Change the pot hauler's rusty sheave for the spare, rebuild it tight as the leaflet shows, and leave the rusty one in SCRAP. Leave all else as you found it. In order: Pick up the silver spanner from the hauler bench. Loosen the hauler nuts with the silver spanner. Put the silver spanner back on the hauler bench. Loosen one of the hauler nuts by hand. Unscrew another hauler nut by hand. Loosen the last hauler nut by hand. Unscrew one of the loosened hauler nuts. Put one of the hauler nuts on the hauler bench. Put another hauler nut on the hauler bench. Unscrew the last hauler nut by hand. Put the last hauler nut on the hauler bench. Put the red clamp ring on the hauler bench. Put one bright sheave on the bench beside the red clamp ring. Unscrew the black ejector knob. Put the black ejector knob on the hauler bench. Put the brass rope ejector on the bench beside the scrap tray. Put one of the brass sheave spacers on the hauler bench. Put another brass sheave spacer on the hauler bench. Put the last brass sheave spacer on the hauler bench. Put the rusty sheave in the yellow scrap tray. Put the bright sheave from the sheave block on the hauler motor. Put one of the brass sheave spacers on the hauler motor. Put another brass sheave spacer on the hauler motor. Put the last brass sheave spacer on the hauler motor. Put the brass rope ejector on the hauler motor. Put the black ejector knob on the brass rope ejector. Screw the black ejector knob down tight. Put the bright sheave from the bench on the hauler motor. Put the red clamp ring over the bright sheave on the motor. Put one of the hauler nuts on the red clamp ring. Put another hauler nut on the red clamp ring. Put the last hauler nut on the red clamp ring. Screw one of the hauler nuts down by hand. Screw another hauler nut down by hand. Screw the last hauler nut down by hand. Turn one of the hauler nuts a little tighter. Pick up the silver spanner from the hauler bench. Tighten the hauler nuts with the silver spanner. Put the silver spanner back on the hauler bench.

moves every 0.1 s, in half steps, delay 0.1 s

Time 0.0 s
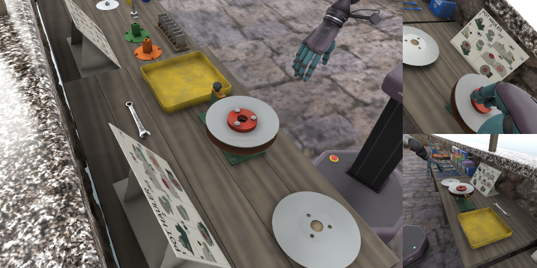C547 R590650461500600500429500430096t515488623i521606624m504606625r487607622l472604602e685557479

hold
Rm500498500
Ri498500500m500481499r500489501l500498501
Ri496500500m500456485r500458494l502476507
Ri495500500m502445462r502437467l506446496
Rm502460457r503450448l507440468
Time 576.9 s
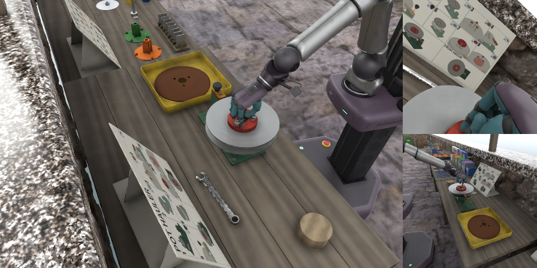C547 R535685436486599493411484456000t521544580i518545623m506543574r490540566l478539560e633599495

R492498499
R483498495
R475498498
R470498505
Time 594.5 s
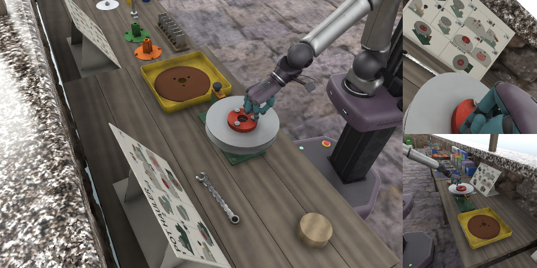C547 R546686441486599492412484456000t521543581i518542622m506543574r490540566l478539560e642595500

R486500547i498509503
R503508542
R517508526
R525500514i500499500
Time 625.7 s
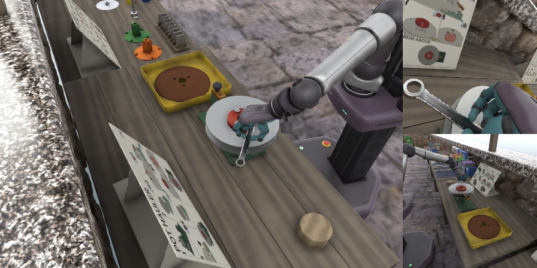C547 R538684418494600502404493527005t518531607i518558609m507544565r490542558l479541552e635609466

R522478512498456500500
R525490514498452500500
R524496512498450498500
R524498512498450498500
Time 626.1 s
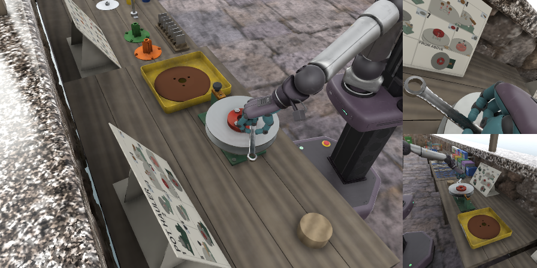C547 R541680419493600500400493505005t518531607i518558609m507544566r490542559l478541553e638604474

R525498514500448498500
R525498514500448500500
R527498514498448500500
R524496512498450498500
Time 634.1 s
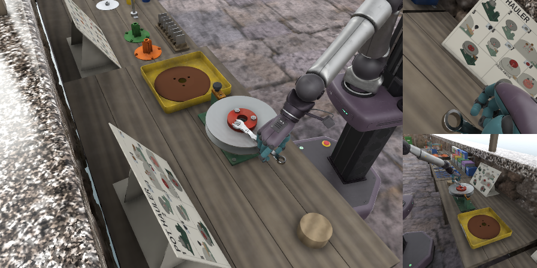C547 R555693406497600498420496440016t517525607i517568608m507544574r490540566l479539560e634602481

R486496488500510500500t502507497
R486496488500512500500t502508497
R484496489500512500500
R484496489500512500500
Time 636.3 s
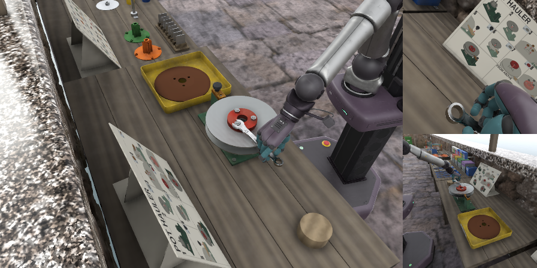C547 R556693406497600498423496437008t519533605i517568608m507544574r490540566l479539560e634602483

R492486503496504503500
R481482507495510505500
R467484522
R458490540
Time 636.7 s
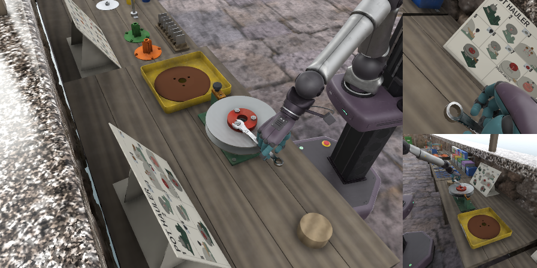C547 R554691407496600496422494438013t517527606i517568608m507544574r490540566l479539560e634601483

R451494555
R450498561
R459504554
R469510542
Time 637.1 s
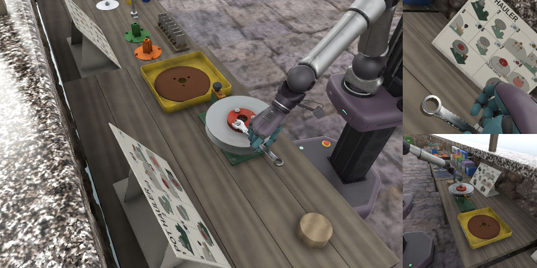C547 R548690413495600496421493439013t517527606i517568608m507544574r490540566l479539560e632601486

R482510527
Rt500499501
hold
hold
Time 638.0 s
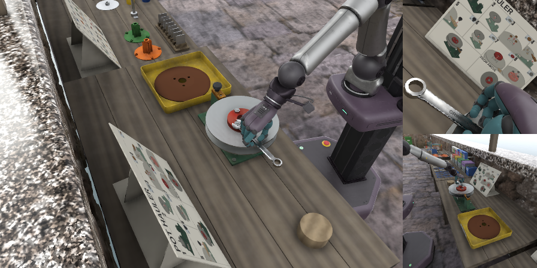C547 R544692419495600496421493439009t517529607i518563608m507544574r490540566l479539560e629602489

Ri501495500
Rt500499500i500495500
Ri500495500
Ri500495500
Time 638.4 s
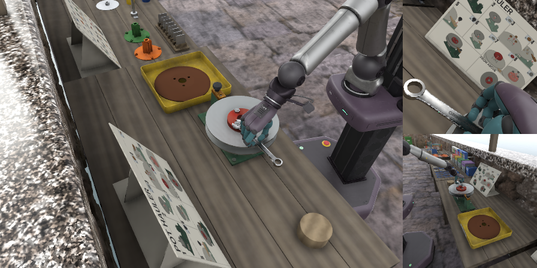C547 R544691419495600496421493439009t517527606i518558608m507544574r490540566l479539560e629602489

Rt500502500i500499499
Rt500505499i500498498m500500498r500500498l500500498
Rt500506498i501497497m500500497r500500497l501500497
Ri501496497m500500497r500500497
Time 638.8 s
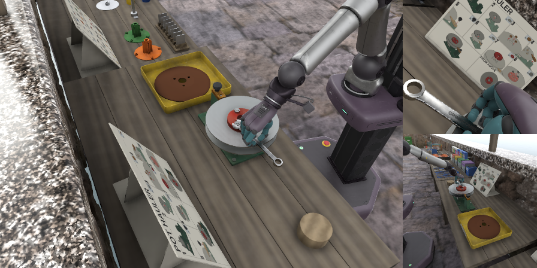C547 R544691419495600496421493439006t517529606i518557608m507544573r490540565l478539558e629602489

R500500502t500504498i501493497m500500497r500500497l501501497
Rt500502499i501494498m500500497r500500497
Ri501495498m500500497r500500497l500500498
Rm500500497r500501498l500500498
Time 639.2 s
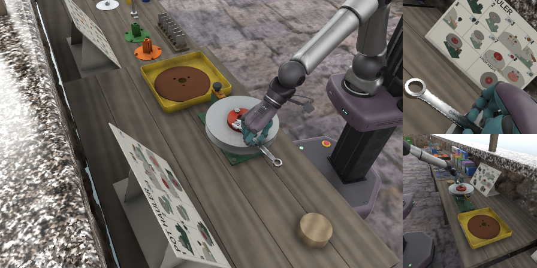C547 R544691419495600496421493439005t518530606i518557608m507544568r490540561l479540555e629602489

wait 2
R502498502500498500500
R505496503500496500500
R508494501
R514494498500496500500
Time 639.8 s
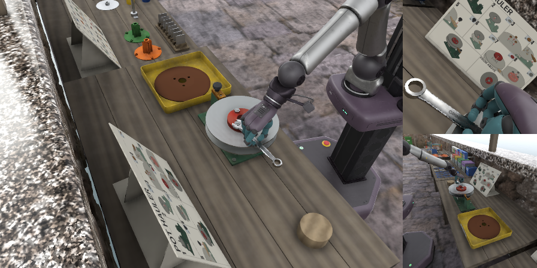C547 R544691419495600496421493439005t518530606i518557608m507544566r490541559l479540553e629601489

R519494493
R522490488
R522480488t499502498i501494497m500501499r499501499l500501499
R519464491500498500500
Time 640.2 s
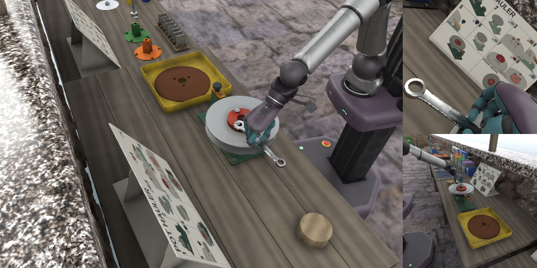C547 R546691418495600496422493437005t518530607i518558609m507544566r490541559l479540553e630601489

R514444502500492500500t499503498i501493496m500501498r500501498l500501499
R511432514500484500500t499501499i501495497
R506444535500472500500
R505464552500462498500m500499501r500500501
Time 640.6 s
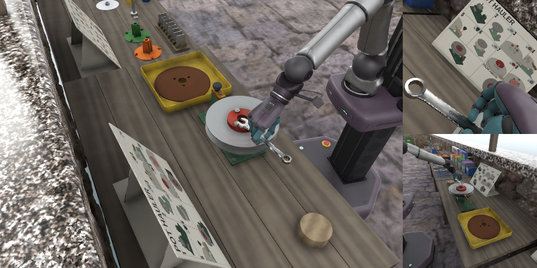C547 R549684417495600496424494435006t518530607i518558609m507545564r490542558l478541552e633599492

R505486562500454498500
R505492564500448498500
R507494564500446498500t500502498i501494497m500500501l500499501
R505496564500446498500
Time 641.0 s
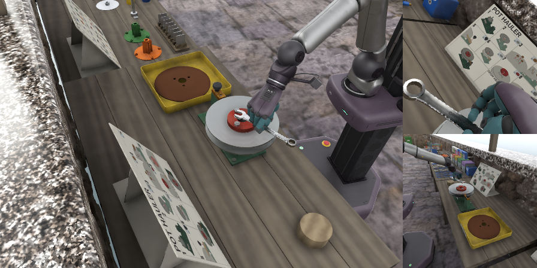C547 R549680425497600495440494420006t517530607i518557608m507544565r490542558l478541552e631599502

R505496566500448498500
R505498566500448498500
R505498566500448498500
R505498566500446498500
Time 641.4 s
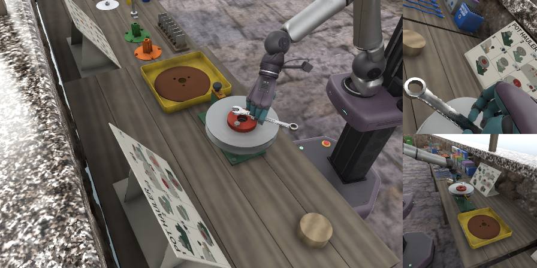C547 R550680436500600495468495405006t518530607i518557608m507544566r490542559l478540553e626600512

R505498566500446498500
R505498566500446498500
R505498566500448498500
R505498566500448498500
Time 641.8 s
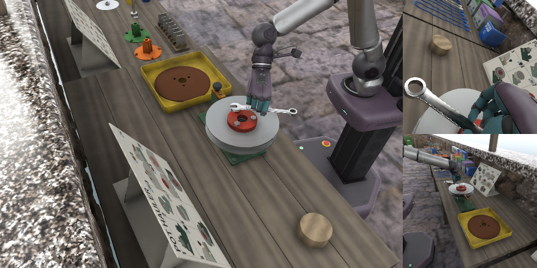C547 R551680446502600495496495400006t518530607i518557608m507544566r490542559l478540553e621603517

R505498566502448498500
R505496566502448498500
R505498566501448496500
R505498566501448496500
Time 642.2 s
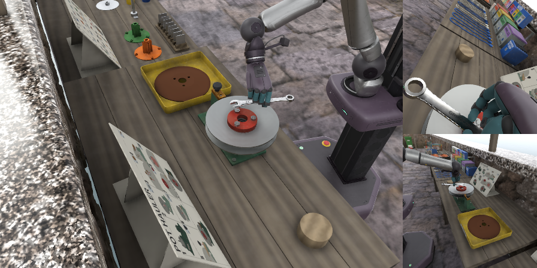C547 R552680454504600496520495402006t518530607i518557608m507544566r490542559l478540553e617605520

R505498564500448498500
R505500564500448498500
R506514558500452498500
R505530550502460498500
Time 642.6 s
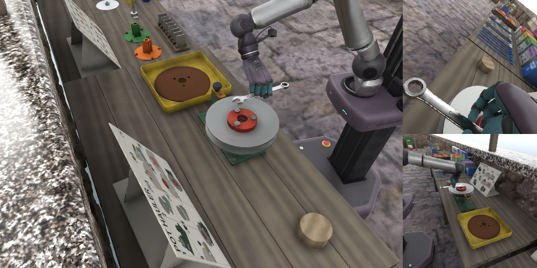C547 R553680464506600497546495412006t518530607i518557608m507544566r490542559l478540553e612609523

R504544534502474498500
R501546518
R503536508500494500500
R502520502
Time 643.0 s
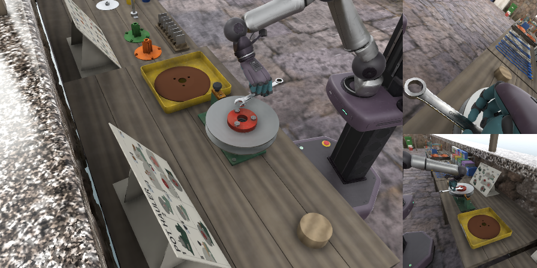C547 R553686471507600499561495421006t518530607i518557608m507544566r490542559l478540553e607613525

Ri501495498
hold
hold
hold
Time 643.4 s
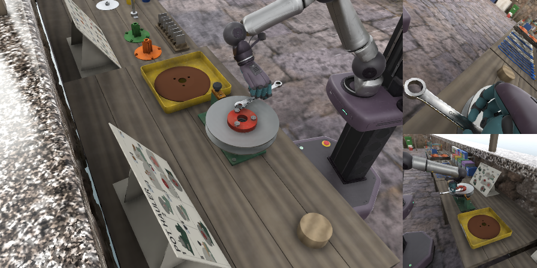C547 R553688471507600499562495422006t518530607i518557609m507544566r490542559l478540553e607614525

R504500499500502502500
R506504499501502506500
R510506496502504510500
R509506492502502510500
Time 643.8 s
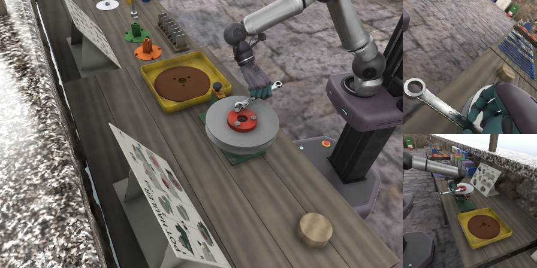C547 R553689471506600499561495421006t518530607i518557609m507544566r490542559l478540553e607613525

R504504489501502508500
R500502488501502506500
R494500489
R494498489500504502500
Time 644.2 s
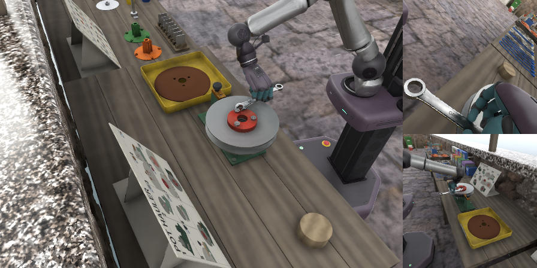C547 R554690469502600500561499420006t518530607i518557609m507544566r490542559l478540553e609612525

R492498489
R490498490500504500500
R490498490
R490498490
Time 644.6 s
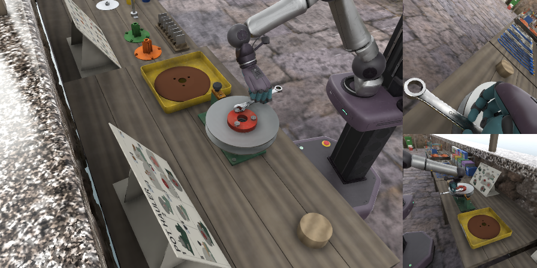C547 R552690467501600500559499419006t517530607i518557609m507544566r490542559l478540553e608612524

R492498487
R494498489
hold
hold
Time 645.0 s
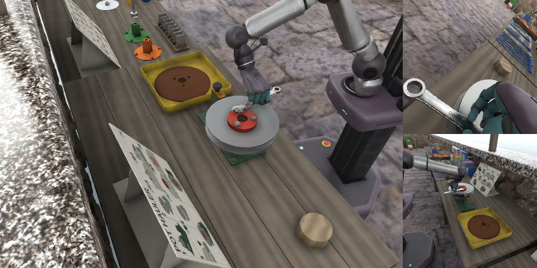C547 R551690465501600500559499419006t517530607i519557609m507544566r490542559l478540553e606613523

hold
Rt499501499i500497499
Rt500501500i500499500
R500498500t500498500i500502500
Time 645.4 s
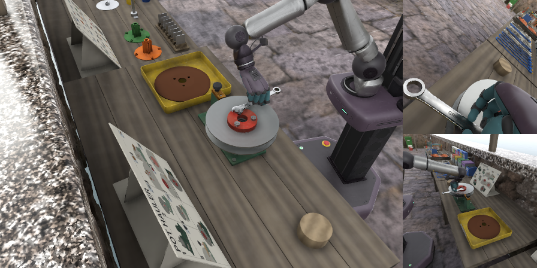C547 R551690465501600500559499419006t518530607i518557609m507544566r490542559l478540553e606613523

Rt500495501i500504500
Rt499492500i499512499m500500502r500499501l500500501
Rt499497499i499509499m500499505r500500503l500499504
Rt499502499m500500506r500500504
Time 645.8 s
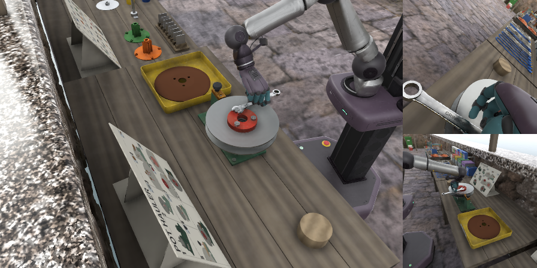C547 R550690465501600500559499419016t518523608i518565608m507544567r490541559l478540554e606613523

Rm499500505l501499504
R507500507498502500500r500500502
R519500517496502499500m500500502r500500502
R533500529494504499500l500500501
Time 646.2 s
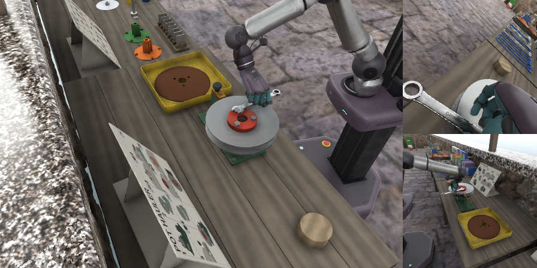C547 R551690465501600500558499419014t517526607i517568608m506544573r490542563l479539558e606613523

R548500541m500500501r500499501l500500501
R559500547r500499501
R563502548
R558506541r500499501
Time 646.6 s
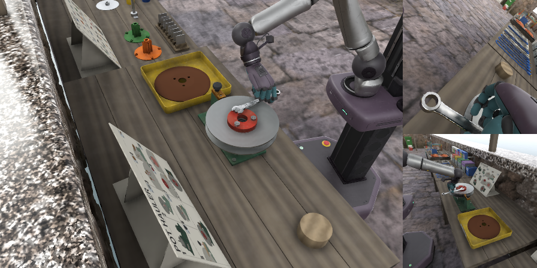C547 R559690472501600497557497418014t517527607i517568608m506544574r490541565l479539559e614608527

R543514527500504500500
R532516507500510500500
R526514487500520500500
R526506473500526500500
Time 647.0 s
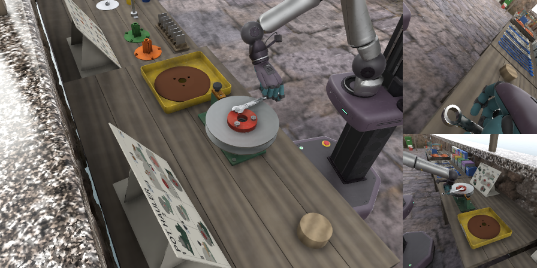C547 R564692475501600497555497416014t517527607i517568608m506544574r490540566l479539559e619606528

R526502463500532500500
R525500459500534500500
R525500455500536500500
R522498454498536500500t501501499
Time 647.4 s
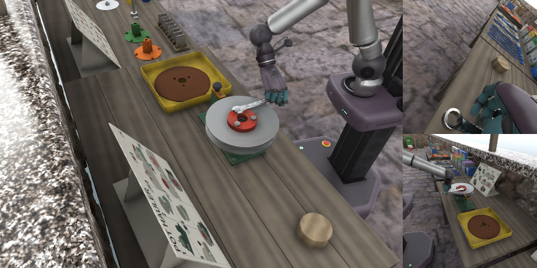C547 R568693469501600497540497409015t517525607i517568608m506544574r490540566l479539559e624603527

R520498452498536500500
R518498454498532500500
R515500459500528500500
R513500469500520500500t500502499
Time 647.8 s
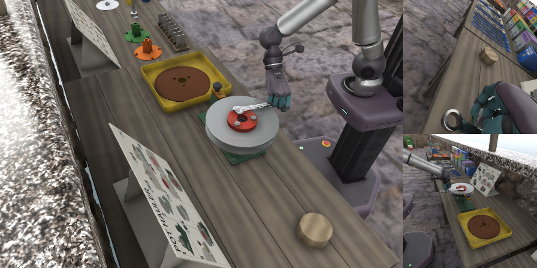C547 R570693463500600497523497403016t517525607i517568608m506544574r490540566l479539559e629600524

R510500478t500503499
R508500486500506500500
R507498491t501504499
hold
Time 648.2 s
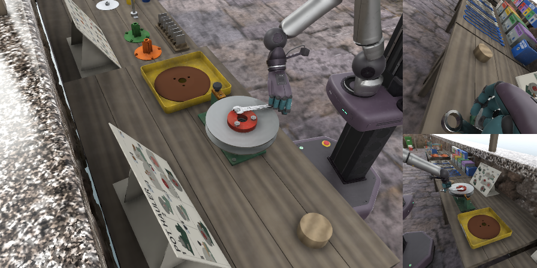C547 R571693460500600497515497401017t517524607i517568608m506544574r490540566l479539559e632599522

Rt501505498
hold
R505500493500500500500t502506498
R506500489500502500500
R507500485500504500500t502507498
R509498480500506500500
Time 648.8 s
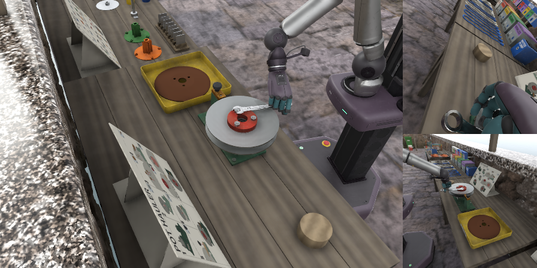C547 R571693460500600497514497401016t517524606i517568608m506544574r490540566l479539559e632598522

R510498478500506500500
R510500476500506500500t502508498
R510500476500506500500
R508500476500508500500
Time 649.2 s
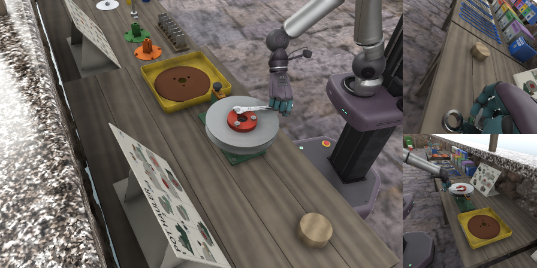C547 R571693458500600497511497401016t517524606i517568608m506544574r490540566l479539559e633598521

R508500476500508500500t502509498
R508500476500510500500
R508500476500510500500
R508498476500510500500
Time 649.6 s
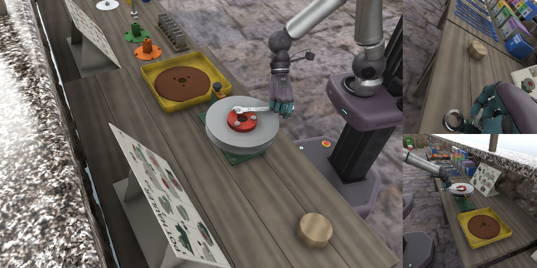C547 R572693455500600497506497400016t517525606i517568608m506544574r490540566l479539559e633598520

R508500476500510500500
R508500476500510500500
R502500500500500500500t502509498
hold
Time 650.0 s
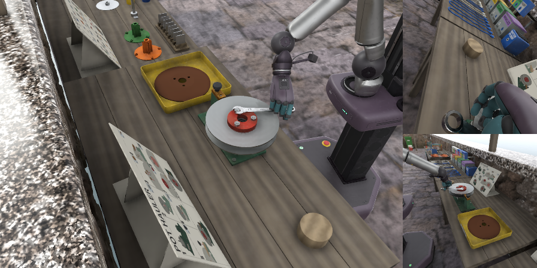C547 R572693454500600496500496400018t517523607i517568608m506544574r490540566l479539559e635597519

hold
hold
hold
hold
R502498502500492500500
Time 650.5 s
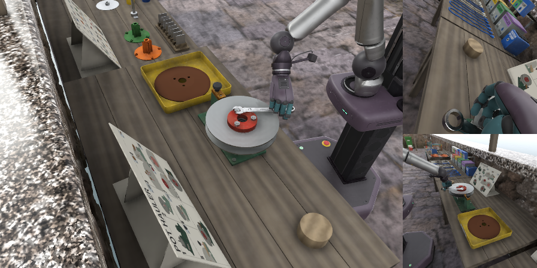C547 R572693455500600496501496400015t517525607i517568608m506544574r490540566l479539559e634597520

R502498510500484500500
R499498520500476500500
R499498527500472502500
R497498527500474502500t501504499
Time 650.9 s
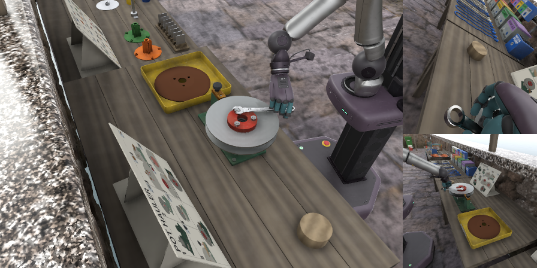C547 R572693457501600496511496401010t518531606i517568608m506544574r490540566l479539559e632598521

R498496523500480500500t500501500
R498490514t499496501
R501480508t499495501
R501464504t499495501
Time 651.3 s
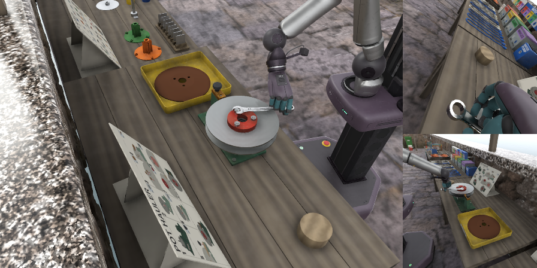C547 R571692459501600496519496402012t518529606i517568608m506544574r490540566l479539559e631599522

R502454502500502500500
R500460500500512502500
R498474500500524502500
R496488499500536500500
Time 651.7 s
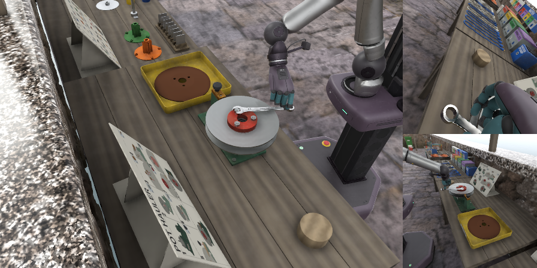C547 R571686459500600497515497401014t517526607i517568608m506544574r490540566l479539559e635597521

R494494499500544500500
R494496499498550500500
R494496499498552502500
R494496499498552502500
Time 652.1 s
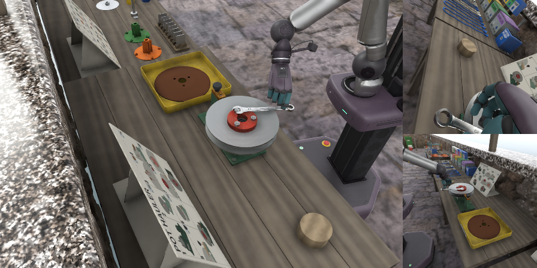C547 R570685459500600496494496400014t517526607i517568608m506544574r490540566l479539559e640596519

R494496499498552502500
R494496499498552500500
R496496499498552500500
R494496499498552500500
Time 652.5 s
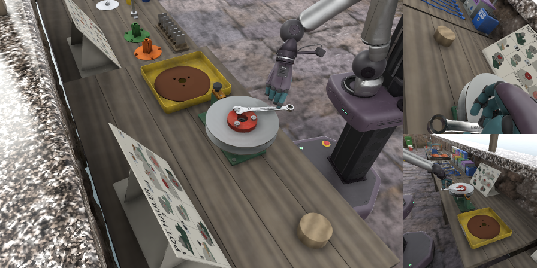C547 R568685459498600496467496406014t517526607i517568608m506544574r490540566l479539559e648594516

R494496499500552502500
R494498499500550502500
R494498499500550502500
R494498499500550502500
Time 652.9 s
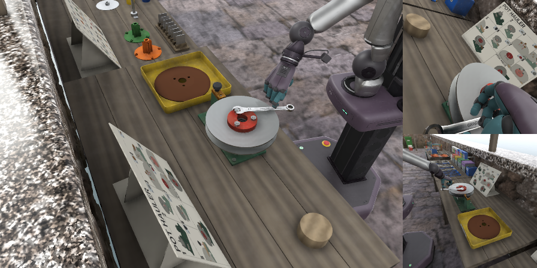C547 R567685458496600497439495421014t517526607i517568608m506544574r490540566l479539559e656593512

R494496499498552502500
R494496499498552500500
R494496499498552500500
R493496497498552500500
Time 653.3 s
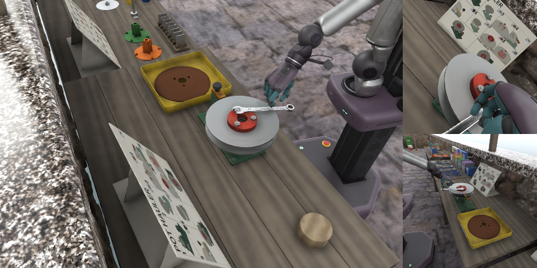C547 R566684458496600497420495440014t517526607i517568608m506544574r490540566l479539559e660593511

R493496497498552502500
R493496497498552502500
R491496497498552502500
R492494499498554502500
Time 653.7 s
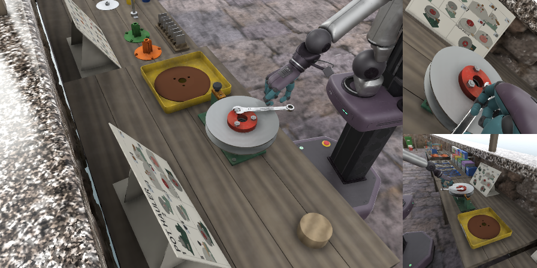C547 R565684457495600498408494460014t517526607i517568608m506544574r490540566l479539559e660593510

R490494500498554502500
R490494500500554502500
R489496498500552502500
R489496498500552502500
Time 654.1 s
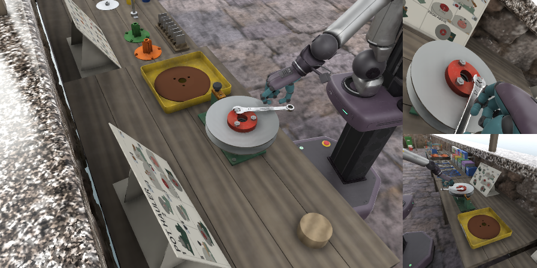C547 R564684457494600500401494487014t517526607i517568608m506544574r490540566l479539559e658593510

R489498498500552502500
R489496498498554502500
R492498499500554502500
R492498499500552502500
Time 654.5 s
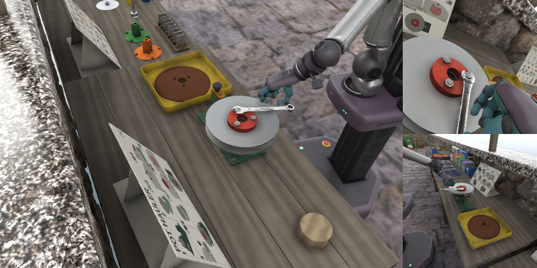C547 R562684456494600501401494515014t517526607i517568608m506544574r490540566l479539559e651593510

R494498499500552502500
R491498497500552500500
R491498497500552500500
R491500497500552500500
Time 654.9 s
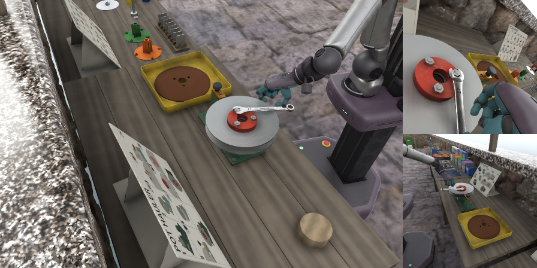C547 R560683456494600503411493545014t517526607i517568608m506544574r490540566l479539559e641595506

R492500499500552500500
R494500499500552500500e441522474
R492498499500550500500
R492498499500550500500
